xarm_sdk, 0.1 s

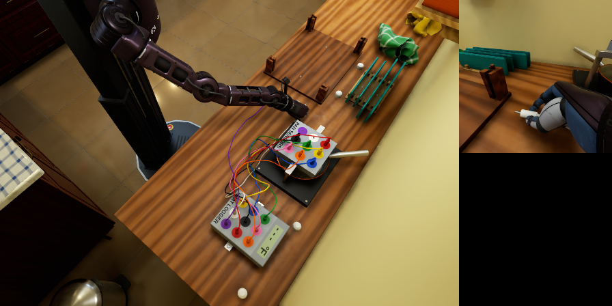R 689 -49 23, 33 55 -77, 86 -51 0, 1, tips 13 29 104, 15 49 106, 5 37 57, -8 34 51, -18 33 46. Base. Camera 476 -764 942, -7 46 -89, 99 12 -2
arm.set_servo_cartesian([688.9, -49.3, 23.2, 179.8, -39.6, 59.2])
arm.set_gripper_position(13)
arm.move_thumb(13.1, 29.0, 104.2)
arm.move_index(14.8, 48.8, 105.6)
arm.move_middle(5.2, 36.9, 57.2)
arm.move_ring(-8.1, 33.5, 50.9)
arm.move_little(-17.8, 32.9, 46.1)
base.move(0.0, 0.0, 0.0)

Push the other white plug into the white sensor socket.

arm.set_servo_cartesian([687.5, -49.8, 35.5, 179.8, -39.7, 59.3])
arm.set_gripper_position(0)
arm.move_thumb(14.1, 36.0, 103.2)
arm.move_index(14.8, 40.8, 103.6)
arm.move_middle(5.2, 36.9, 55.1)
arm.move_ring(-8.1, 33.6, 49.4)
arm.move_little(-17.8, 33.9, 44.1)
